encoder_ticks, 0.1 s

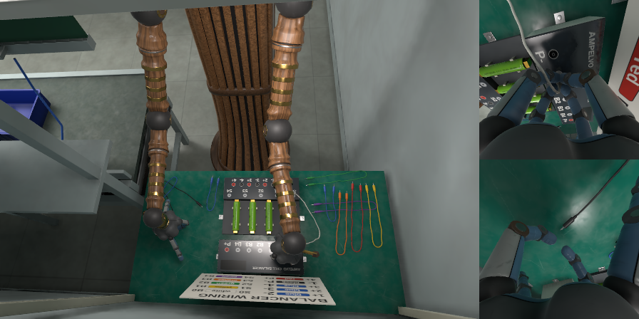R joints 25 25 -32 64 13 -86 -107, 702 -295 54, 0 0 -100, -36 93 0, 21, tips 0 -20 163, 146 0 157, 0 20 163, -140 0 163. L joints -13 38 30 53 -12 -88 -157, 786 220 119, -1 -10 -100, 83 55 -6, 6, tips 0 12 176, 11 3 176, 0 -13 175, -13 -2 176. Torso joints 623. Base. Camera 927 174 1466, -39 -11 -92, -5 99 -10
2328,2330,1685,2781,2193,1073,831,21,0,-20,163,146,0,157,0,20,163,-140,0,163,1896,2475,2384,2647,1911,1050,267,6,0,12,176,11,3,176,0,-13,175,-13,-2,176,623,0,0,2048

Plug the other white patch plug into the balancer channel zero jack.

2327,2331,1685,2779,2193,1073,831,21,0,-21,163,147,0,157,0,20,163,-146,0,157,1902,2479,2383,2625,1912,1062,266,0,0,-5,164,-14,0,157,0,12,158,12,0,158,623,0,0,2048
